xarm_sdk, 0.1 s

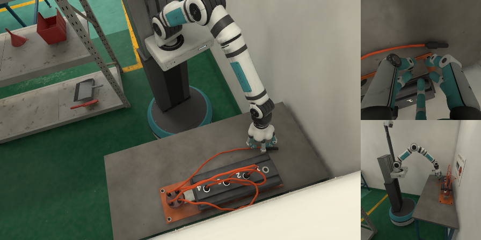R 730 81 905, 31 4 -95, 95 6 31, 40, tips 0 -28 147, 27 -9 146, 16 22 147, -16 23 146, -27 -9 147. Base. Camera 853 -335 1828, -42 16 -89, 52 85 -9
arm.set_servo_cartesian([729.9, 81.4, 904.8, 162.0, -0.9, 93.9])
arm.set_gripper_position(215)
arm.move_thumb(0.0, -28.2, 146.6)
arm.move_index(26.6, -8.6, 146.5)
arm.move_middle(16.3, 22.3, 146.6)
arm.move_ring(-16.2, 23.1, 146.5)
arm.move_little(-26.9, -8.6, 146.9)
base.move(0.0, 0.0, 0.0)

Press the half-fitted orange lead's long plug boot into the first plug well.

arm.set_servo_cartesian([726.3, 87.4, 888.6, 167.2, -2.9, 83.8])
arm.set_gripper_position(219)
arm.move_thumb(0.0, -27.5, 146.6)
arm.move_index(26.2, -8.5, 146.4)
arm.move_middle(16.4, 22.1, 146.7)
arm.move_ring(-16.7, 23.3, 146.7)
arm.move_little(-27.2, -8.4, 146.5)
